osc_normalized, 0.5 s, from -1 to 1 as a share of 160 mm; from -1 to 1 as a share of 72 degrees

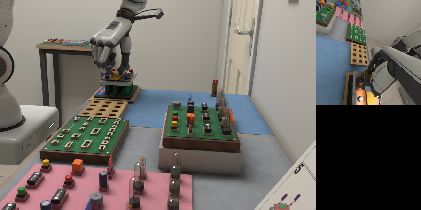R 375 202 87, 0 1 -100, -48 -88 -1, 13, tips 24 42 155, 25 90 156, 9 62 101, -14 59 88, -31 57 80. Base. Camera 610 -862 338, -8 95 -31, 100 9 4

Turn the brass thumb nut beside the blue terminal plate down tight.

[0.003, -0.008, 0.001, 0.001, 0.000, 0.808, 0.81, 0.000, 0.000, 0.000, 0.000, 0.000, 0.000, 0.002, -0.002, 0.017, 0.000, -0.003, 0.026, 0.005, -0.007, 0.015, 0.000, 0.000, 0.000]
